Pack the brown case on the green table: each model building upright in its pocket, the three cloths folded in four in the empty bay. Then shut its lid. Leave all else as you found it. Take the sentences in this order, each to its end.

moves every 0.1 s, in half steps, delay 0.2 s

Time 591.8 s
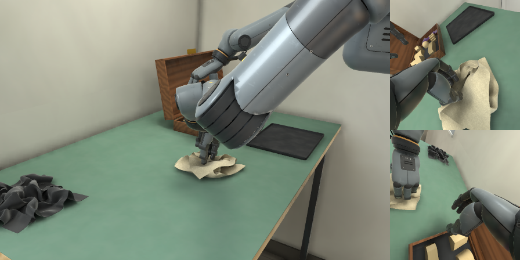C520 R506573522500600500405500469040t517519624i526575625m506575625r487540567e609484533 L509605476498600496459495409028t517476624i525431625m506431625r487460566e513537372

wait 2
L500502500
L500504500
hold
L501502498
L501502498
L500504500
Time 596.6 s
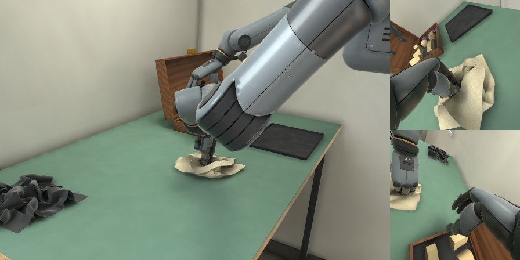C520 R506573522500600500405500469040t517519624i526575625m506575625r487540567e609484533 L508607474498600496459495409000t516459624i524451624m506452625r487459561e513538371

L499488502
L501482503r500499498
L502478505r500499498
L501476507r500499499
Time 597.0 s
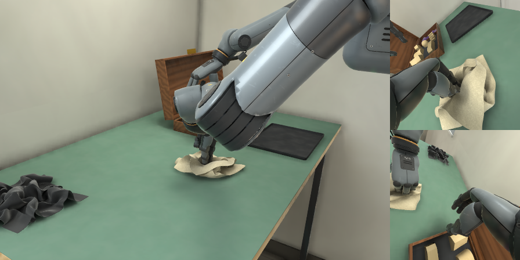C520 R506573522500600500405500469040t517519624i526575625m506575625r487540567e609484533 L508606475498600496460495409000t516459624i524451624m506452625r487459558e513537371

L501478507
L501480507497498501500
L501482512494498504500
L500486513492498503500
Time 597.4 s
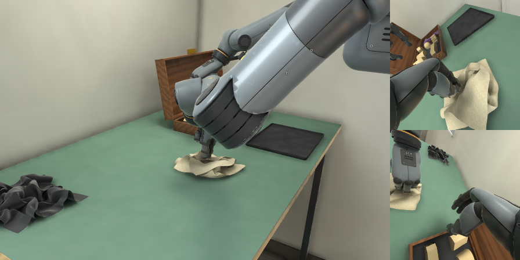C520 R506573522500600500405500469040t517519624i526575625m506575625r487540567e609484533 L508601476498600496460495409000t516459624i524451624m506452625r486458557e512537371

R500500500 L501488512492496503500
L501490512492496503500
L503490512491496505500
L501490512491496505500
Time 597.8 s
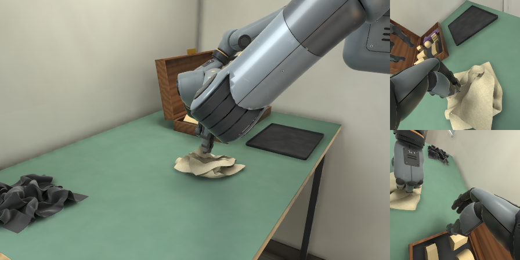C520 R506573522500600500405500469040t517519624i526575625m506575625r487540567e609484533 L508598478496599491462490408000t516459624i524451624m506452625r486458557e511536374

L501490512492498503500
L501490512492498503500
L500492509495498502500
L499496506496498503500
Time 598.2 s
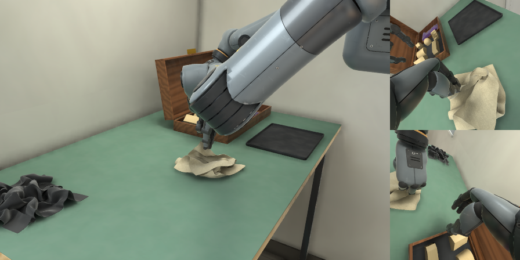C520 R506573522500600500405500469040t517519624i526575625m506575625r487540567e609484533 L508596481494599484464483408000t516458624i524451624m506452625r486458557e510534379

L501498503497498501500
hold
hold
hold
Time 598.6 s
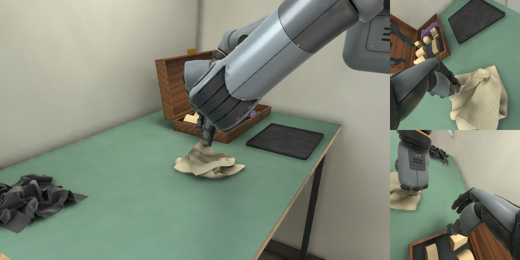C520 R506573522500600500405500469040t517519624i526575625m506575625r487540567e609484533 L508595482493598480466479408000t516458624i524451624m506452625r486458557e510533382

hold
R505498503 L499500502
R512496503 L500500504497498501500
R519494507500498500500 L501500507495496502500
R526494510 L500500509494496504500
R532492511500496500500 L501500512492496503500
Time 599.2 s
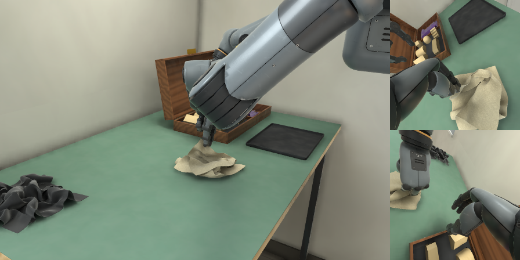C520 R507573523500600500405500469040t517519624i526575625m506575625r487540567e610484533 L508594482493598480467478408000t516458624i524451624m506452625r486458557e510533383

R536490513500496500500 L501500512492494503500
R538488513500496500500 L500500513492494503500
R538488513500496500500 L500502513491494505500
R539490512498496499500 L502502514489494504500
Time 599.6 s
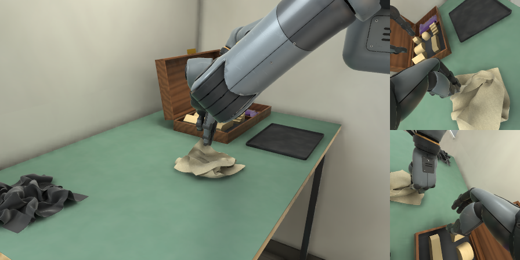C520 R514571525500600500406500467040t517519624i526575625m506575625r487540567e616481533 L508595485492596474471473408000t516458623i524451624m506452625r486458557e511532388

R538490513498496499500 L502502514490496502500
R538490513500496500500 L499506515492496503500
R538490513501496498500 L499508515492494503500
R541492511501496498500 L501508516492494503500
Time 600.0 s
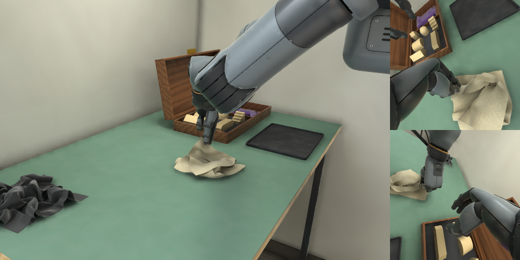C520 R522569528500600500407500464040t517519624i526575625m506575625r487540567e622477533 L509595487491594466475465410000t516458623i524451624m506452625r486458557e512530395

R540492508498494499500 L500510518492494503500
R540494508498494499500 L499512517490494502500
R541496506500494500500 L499514517490494502500
R539496505500494500500 L501516516492494503500
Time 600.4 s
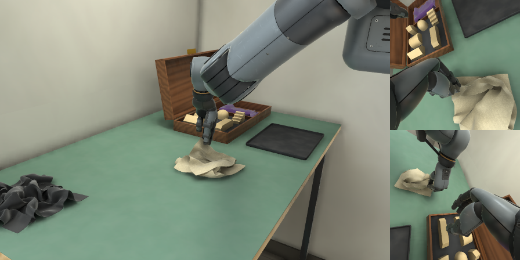C520 R531567531500600500408500461040t517519624i526575625m506575625r487540567e629474532 L509597491491591460480459411000t516458623i524451624m506452625r486458557e515527402

R540494504500494500500 L501514516492494503500e518476542
R536496504500494500500 L499512515492494503500e518472542
R530498503499494497500 L499510513495494502500e518476537
R523498502 L500508509496496500500e516482527
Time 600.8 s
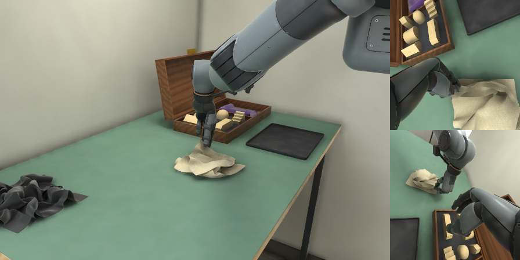C520 R540566532499600500410500457040t517519624i526575625m506575625r487540567e635470530 L509600494492588453484452414000t516458623i524451624m506452625r486458557e520523411

R515498501500498500500 L499504506497498501500e511486519
L498502504e505492509
R502498501
hold
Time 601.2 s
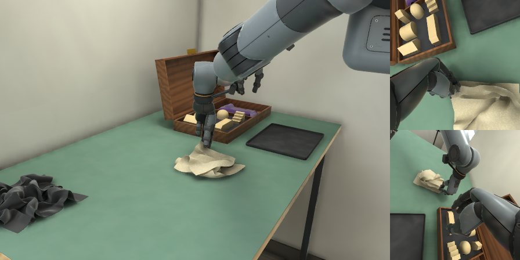C520 R545565533500600500411500454040t517519624i526575625m506575625r487540567e638468528 L509602496493586449488449415000t516458623i524451624m506452625r486458557e523519418

R500500500
hold
L504500502
L505500504503502499500
L506500507504502500500e491498496
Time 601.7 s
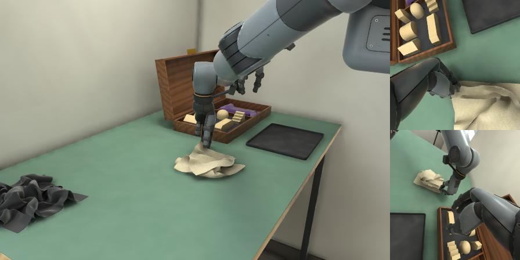C520 R545565533500600500411500454040t517519624i526575625m506575625r487540567e638468528 L508602496493586449488449415000t516458623i524451624m506452625r486458557e523518418

L506502505505502498500e486496496
L506502505505502498500e489496495
L506502505505502498500e493498497
L506500505504504500500e493496497
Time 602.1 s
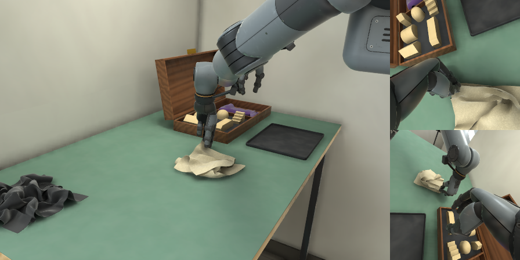C520 R545565533500600500411500454040t517519624i526575625m506575625r487540567e638468528 L510602498492587452486451414000t516458623i524451624m506452625r486458557e522518418

L505502504504502500500e494496499
hold
L500500500
hold
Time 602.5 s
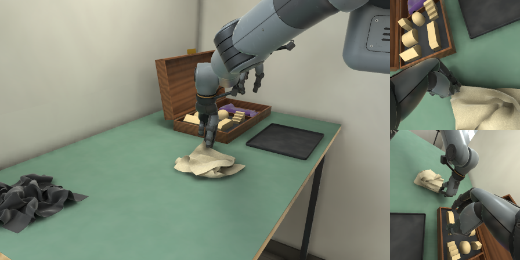C520 R545565533500600500411500454040t517519624i526575625m506575625r487540567e638468528 L511603499492589455484454412000t516458623i524451624m506452625r486458557e521517417

hold
Li499515493
L502498501t503481491i499508496m500507494r500501502e495494502
Lt502499497i500495500m500494498r500502506e492490503
L500496500t501511500i501486500m500485500r500501506
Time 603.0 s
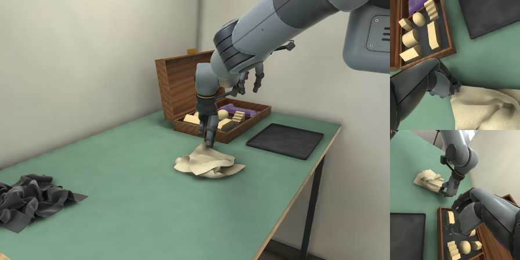C520 R545565533500600500411500454040t517519624i526575625m506575625r487540567e638468528 L511603499492589455485455412000t516458623i524451624m506452625r486458557e521517417

Lt500514501i501487500m500485500r500501506
L500498500t500514502i501489500m500487501r500501505e494490504
L500498500t500506501i500495500m500496500
Lt500501500i500499500r500500502
